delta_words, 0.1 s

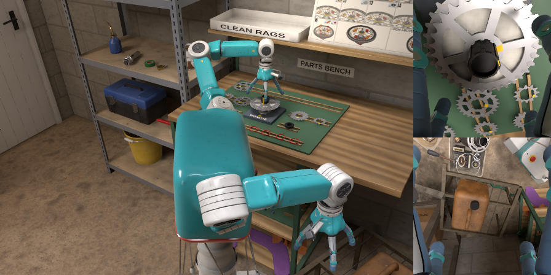R 250 822 704, 0 100 0, -3 0 100, 126, tips 0 -73 123, 72 0 123, 0 72 123, -72 0 123. L 209 838 1620, -1 100 -2, -11 -2 -99, 109, tips 0 63 124, 77 0 122, 0 -60 124, -81 0 119. Base. Camera 1824, -4 55 83, 100 7 0

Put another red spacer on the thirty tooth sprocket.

Ri500500500r500500500 L right 0 open 17t500508499i496500501m500487499r509500504 B500500500
